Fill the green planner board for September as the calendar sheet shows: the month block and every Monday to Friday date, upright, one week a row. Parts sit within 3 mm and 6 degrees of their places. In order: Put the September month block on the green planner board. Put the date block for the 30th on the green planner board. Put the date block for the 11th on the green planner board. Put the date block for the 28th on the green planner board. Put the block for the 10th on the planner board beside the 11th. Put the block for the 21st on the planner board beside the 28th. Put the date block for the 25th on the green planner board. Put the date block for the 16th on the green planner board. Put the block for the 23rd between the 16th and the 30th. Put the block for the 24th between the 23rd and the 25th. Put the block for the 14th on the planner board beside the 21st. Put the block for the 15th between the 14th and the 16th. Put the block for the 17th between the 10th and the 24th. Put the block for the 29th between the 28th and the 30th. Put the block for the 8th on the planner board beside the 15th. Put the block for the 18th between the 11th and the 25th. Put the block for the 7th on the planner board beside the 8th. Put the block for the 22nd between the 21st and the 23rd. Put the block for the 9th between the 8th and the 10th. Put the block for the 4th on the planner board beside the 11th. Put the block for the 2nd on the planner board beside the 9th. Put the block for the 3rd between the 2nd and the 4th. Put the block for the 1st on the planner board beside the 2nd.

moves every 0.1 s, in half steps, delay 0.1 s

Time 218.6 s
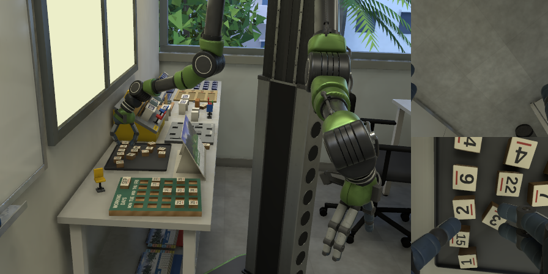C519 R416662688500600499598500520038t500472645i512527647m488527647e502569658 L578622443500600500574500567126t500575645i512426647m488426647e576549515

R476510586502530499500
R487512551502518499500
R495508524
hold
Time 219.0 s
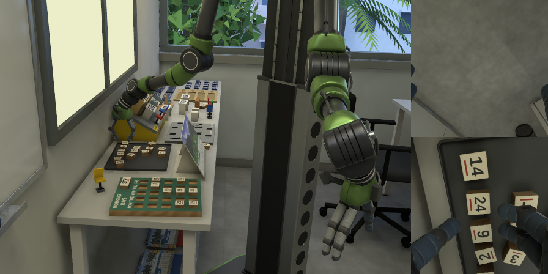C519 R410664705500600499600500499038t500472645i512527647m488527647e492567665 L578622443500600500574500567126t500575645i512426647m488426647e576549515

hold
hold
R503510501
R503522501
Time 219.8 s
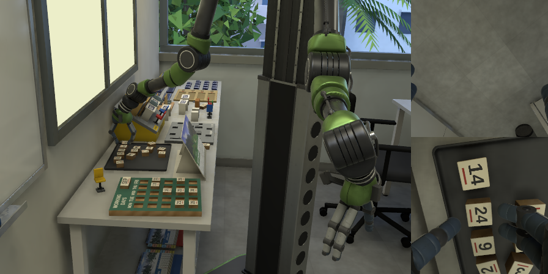C519 R410669706500600500600500498038t500472645i512527647m488527647e489566667 L578622443500600500574500567126t500575645i512426647m488426647e576549515

R503518501i500494500m500495500
R501510502t500505500i500494500m500495500
Rt500506500i500494500m500495500
Rt500506500i500494500m500495500
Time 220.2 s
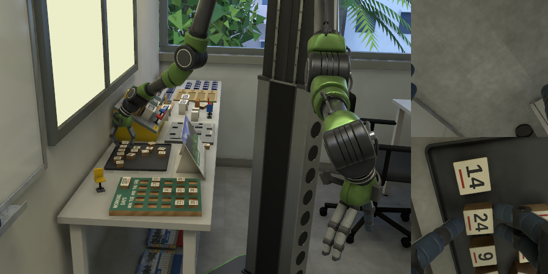C519 R411673706500600500600500498030t500476646i512522647m488523647e487566669 L578622443500600500574500567126t500575645i512426647m488426647e576549515

Rt500501500i500498500m500499500
Rt500505498i500495498m500496499
R500492500t500509496i500492497m500493498
R500478500t500512495i500490496m500491497
R502452499501498502500
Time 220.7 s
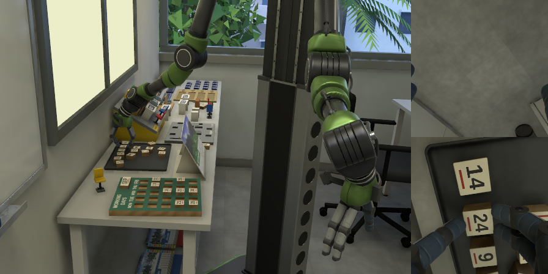C519 R411673706500600500600500498026t500478646i512520647m488521647e487566669 L578622443500600500574500567126t500575645i512426647m488426647e576549515

R506432498501496502500i500490497m500491497
R515432485500484500500t500511497
R525446468500470500500
R545470438499442498500
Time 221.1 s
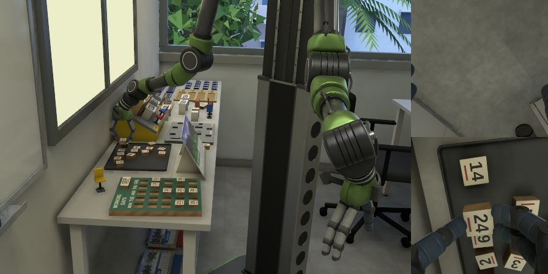C519 R411663705500600500600500501025t500478645i512520647m488521647e494568665 L578622443500600500574500567126t500575645i512426647m488426647e576549515

R563486413500418500500
R578494391498400501500
R584496380498390501500
R589498376497384499500
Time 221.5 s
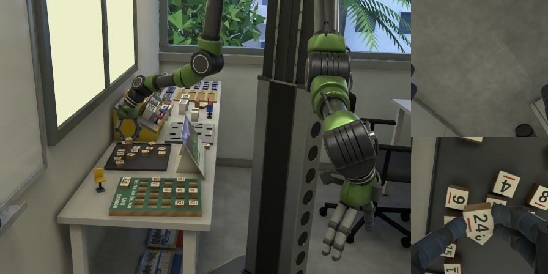C519 R421659692500600501591499542025t500478645i512520647m488521647e504569658 L578622443500600500574500567126t500575645i512426647m488426647e576549515

R590500373497382499500
R590500373497382499500
R590500373497382499500
R591500375497384499500
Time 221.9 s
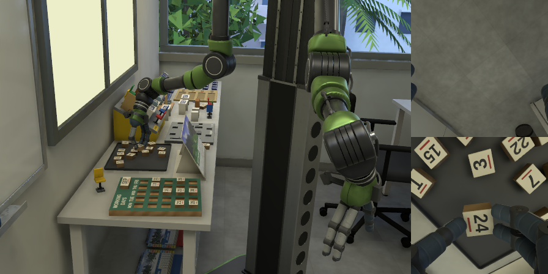C519 R436659670500600501543499590025t500478645i512520647m488521647e515569652 L578622443500600500574500567126t500575645i512426647m488426647e576549515

R591500375497384499500
R591500375499382498500
R589500376499382498500
R588500378499386498500
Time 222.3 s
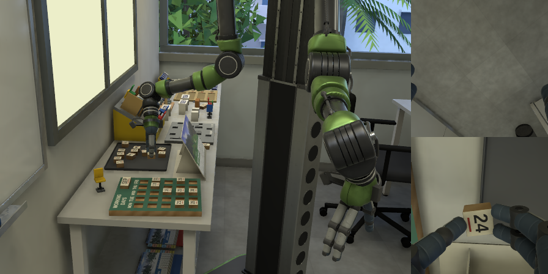C519 R451659648499600501476499597025t500478645i512520647m488521647e525568652 L578622443500600500574500567126t500575645i512426647m488426647e576549515

R586500384497390499500
R581500388497396499500
R578500391498398496500
R574500397499402498500
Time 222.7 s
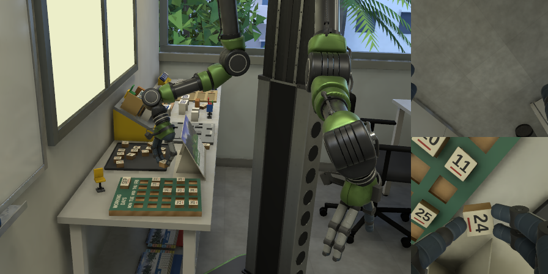C519 R466659627499600501421499561025t500478645i512520647m488521647e528567660 L578622443500600500574500567126t500575645i512426647m488426647e576549515

R570502403499410498500
R558512421499426498500
R543522438499444498500
R526532463497466499500
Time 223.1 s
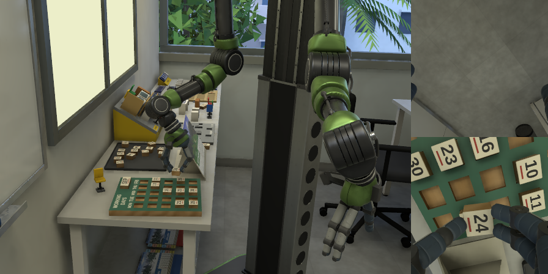C519 R478659611499600501401499512025t500478645i512520647m488521647e520568664 L578622443500600500574500567126t500575645i512426647m488426647e576549515

R512534482497482499500
R505526496
hold
hold
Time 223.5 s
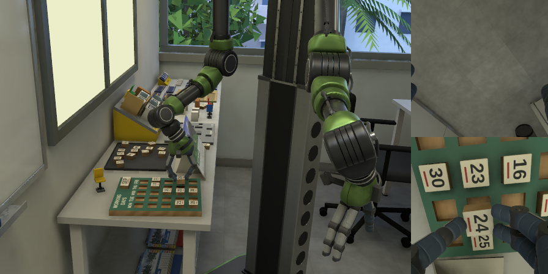C519 R481664606500600500400500497025t500478645i512520647m488521647e515569662 L578622443500600500574500567126t500575645i512426647m488426647e576549515

hold
hold
R499506503500502500500
R499510503501504502500
R499516503501506502500
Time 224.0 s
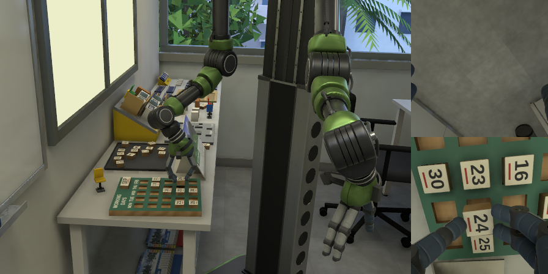C519 R481665606500600500400500497025t500478645i512520647m488521647e515569661 L578622443500600500574500567126t500575645i512426647m488426647e576549515

R499520503
R501520502
R501516502
R501514502
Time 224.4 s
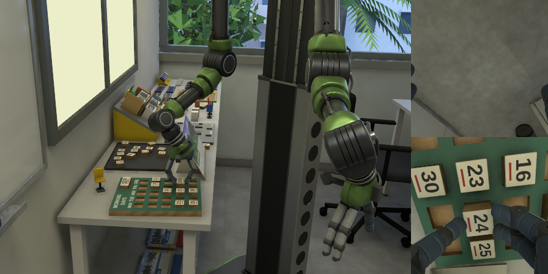C519 R481668606499600500400499499025t500478645i512520647m488521647e514569660 L578622443500600500574500567126t500575645i512426647m488426647e576549515

R499512503
R499510503
hold
hold
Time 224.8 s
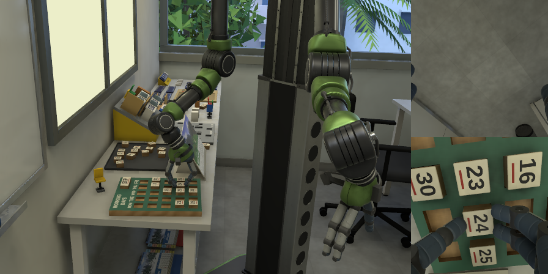C519 R481671606499600501400499499025t500478645i512520647m488521647e513569659 L578622443500600500574500567126t500575645i512426647m488426647e576549515

hold
Rt500505499i500495499m500495499
Rt500500499i500499500m500499500
Rt500499500i500502500m500502500
Rt500498500i500503500m500503500
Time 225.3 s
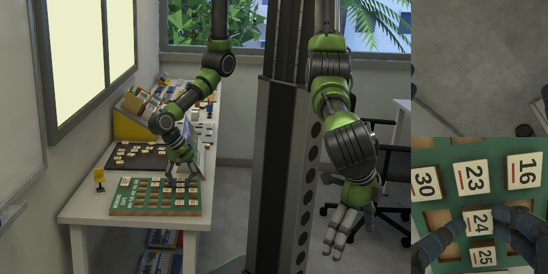C519 R481671606499600500400499499027t500476645i512520647m488521647e513569659 L578622443500600500574500567126t500575645i512426647m488426647e576549515

Rt500498500i500503500m500504500
Rt500498500
Rt500499500i500503500
hold
R501490502
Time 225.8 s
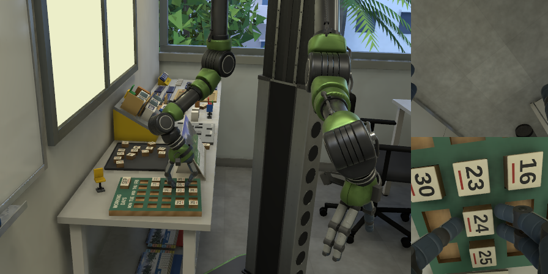C519 R481671606499600500400499499033t500474645i512524647m488525647e513569659 L578622443500600500574500567126t500575645i512426647m488426647e576549515

R501476502
R497460503t500498500i500502499m500502499
R489446509500496500500
R471450523500488500500t500498500m500502500
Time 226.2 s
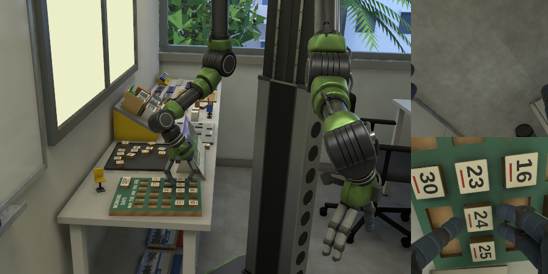C519 R481668606499600500400499499035t500474645i512526647m488525647e514569661 L578622443500600500574500567126t500575645i512426647m488426647e576549515

R446464542501478502500
R420482562500468504500
R398494582500458504500
R385500598502450504500
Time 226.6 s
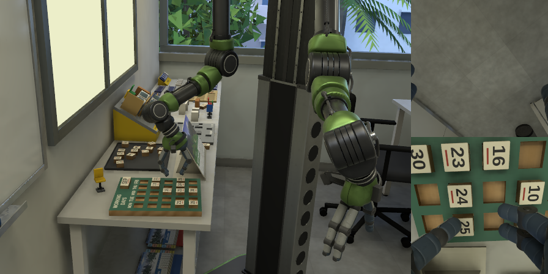C519 R473661611498600500401498488038t500472645i512527646m488527647e516569661 L578622443500600500574500567126t500575645i512426647m488426647e576549515

R383502608504446505500
R386502615504446505500
R393502621504444505500
R397502626505444507500
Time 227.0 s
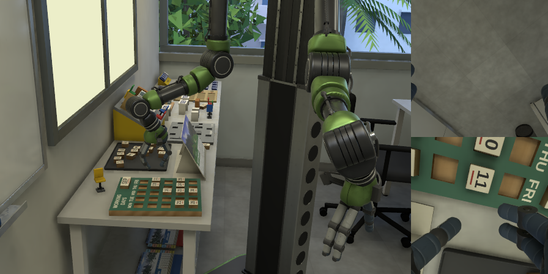C519 R453661628496600499409496460038t500472645i512527646m488527647e510569656 L578622443500600500574500567126t500575645i512426647m488426647e576549515

R403502630507442506500
R407502635507442506500
R414502640507442506500
R422502644507444506500
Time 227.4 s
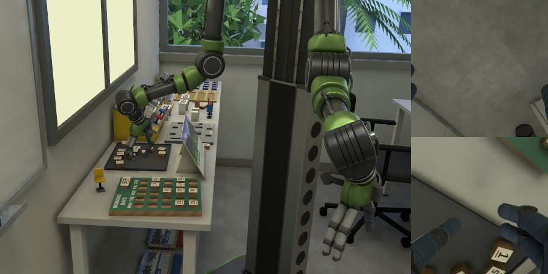C519 R436661649493600498427494432038t500472645i512527646m488528647e504569654 L578622443500600500574500567126t500575645i512426647m488426647e576549515

R428502648507444506500
R435502649508444508500
R441502653509444507500
R448502654509444507500
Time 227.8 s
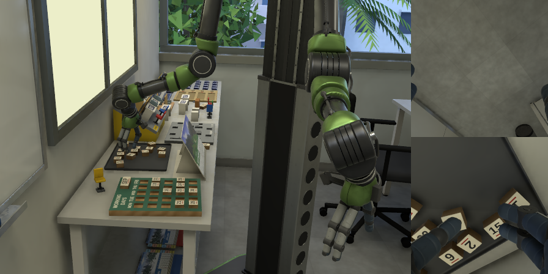C519 R423662674491600498453494412038t500472645i512527646m488528647e498569655 L578622443500600500574500567126t500575645i512426647m488426647e576549515

R455502656509444505500
R460502653509446505500
R468504646509450505500
R478508622507460506500
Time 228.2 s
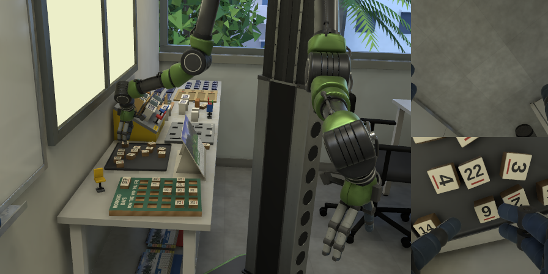C519 R414662700488599498484496401038t500472645i512527646m488527647e491567660 L578622443500600500574500567126t500575645i512426647m488426647e576549515

R485512589506470504500
R492514553
hold
R499502509501496502500
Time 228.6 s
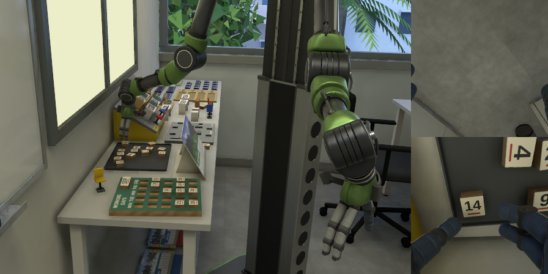C519 R411664717487599499503499400038t500472645i512527646m488527647e486566666 L578622443500600500574500567126t500575645i512426647m488426647e576549515

R502500504501498502500
hold
hold
R501510502
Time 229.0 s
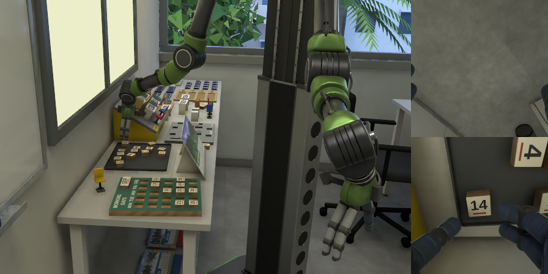C519 R411664718486599499505500400038t500472645i512527646m488527647e486566667 L578622443500600500574500567126t500575645i512426647m488426647e576549515

R501522502
R501532502
R500536500
R500532500
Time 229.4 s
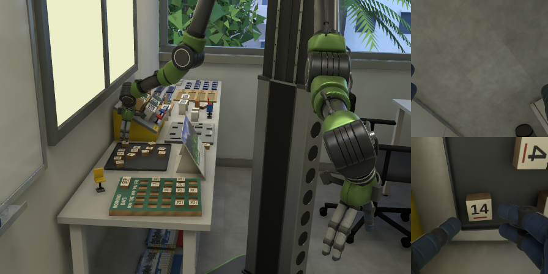C519 R411668718486599499505500400038t500472645i512527646m488527647e483565668 L578622443500600500574500567126t500575645i512426647m488426647e576549515

R502526499t500504500i500497500m500496500
R501516502t500505500i500496500m500495500
R503510501t500505500m500495500
R501504502t500505500i500496500m500495500
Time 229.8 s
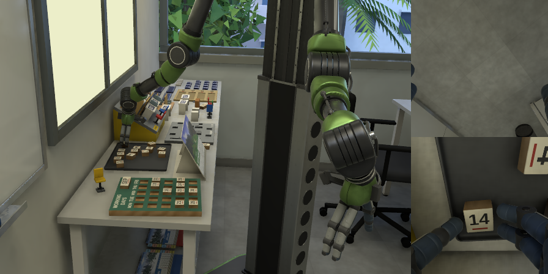C519 R411673718486599499505500400033t500475645i512525646m488525647e479563670 L578622443500600500574500567126t500575645i512426647m488426647e576549515

Rt500505500i500496500m500495500
R501500502t500499500i500496500m500499500
R501498502t500503499i500499500m500498499
R501492502t500507497i500496499m500495498
